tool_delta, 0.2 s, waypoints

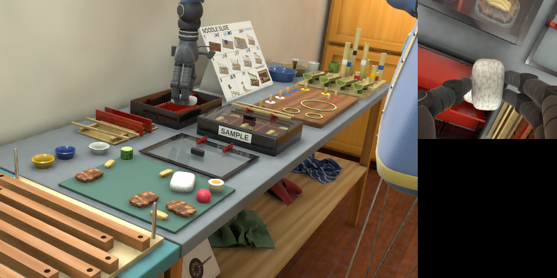R -43 418 1489, 0 100 0, -24 0 -97, 43, tips 0 -33 176, 15 32 178, -15 32 178. Camera 520, 3 35 94, 100 -8 0

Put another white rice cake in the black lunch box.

R502432499501500516485t500504499i500497499m500497499
